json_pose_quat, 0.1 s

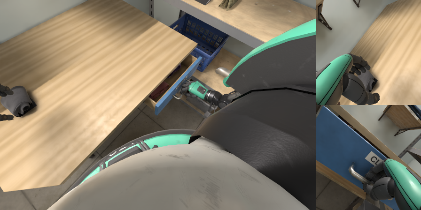R 298 -354 692, 47 18 -87, 80 33 50, 0, tips 16 43 123, 23 53 124, 5 52 123, -13 56 121, -27 59 109. L 424 265 954, 14 -2 -99, -98 16 -15, 62, tips 15 -9 125, 21 -86 126, 4 -86 126, -13 -86 122, -28 -88 109. Base. Head -30 62. Camera 97 -33 1295, 31 -23 -92, -50 -87 5
{"right": {"position": [0.298, -0.354, 0.692], "rotation": [0.149, 0.540, 0.801, 0.212], "gripper": 0.000, "thumb": [0.016, 0.043, 0.123], "index": [0.023, 0.053, 0.124], "middle": [0.005, 0.052, 0.123], "ring": [-0.013, 0.056, 0.121], "little": [-0.027, 0.059, 0.109]}, "left": {"position": [0.424, 0.265, 0.954], "rotation": [0.047, -0.646, 0.760, -0.056], "gripper": 0.062, "thumb": [0.015, -0.009, 0.125], "index": [0.021, -0.086, 0.126], "middle": [0.004, -0.086, 0.126], "ring": [-0.013, -0.086, 0.122], "little": [-0.028, -0.088, 0.109]}, "base": [0.000, 0.000, 0.000], "head": [-0.523, 1.082]}

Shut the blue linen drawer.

{"right": {"position": [0.317, -0.347, 0.695], "rotation": [0.148, 0.542, 0.800, 0.213], "thumb": [0.020, 0.070, 0.108], "index": [0.020, 0.040, 0.118], "middle": [0.005, 0.050, 0.123], "ring": [-0.012, 0.054, 0.120], "little": [-0.025, 0.055, 0.108]}, "left": {"little": [-0.027, -0.088, 0.109]}, "head": [-0.521, 1.079]}
